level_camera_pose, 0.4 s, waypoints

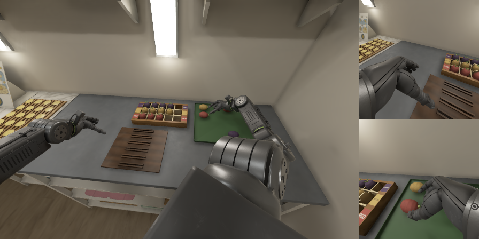R 190 544 627, -76 65 -2, 9 14 99, 35, tips 12 7 104, 13 72 106, 5 37 62, -8 33 56, -18 32 50. L -348 440 395, 49 80 36, 66 -7 -75, 81, tips 13 10 103, 18 -89 104, 3 -90 105, -11 -90 102, -24 -88 86. Base. Head -54 45. Camera 1472, 0 71 70, 100 0 0
R547636407424565498509514599035t500500500i500500500m500500500r500500500l500500500 L413610349549580536566493425081t500500500i500500500m500500500r500500500l500500500 B500500500 E500500

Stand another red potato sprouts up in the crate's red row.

R543647406424565497508514599036m500500499l500501499
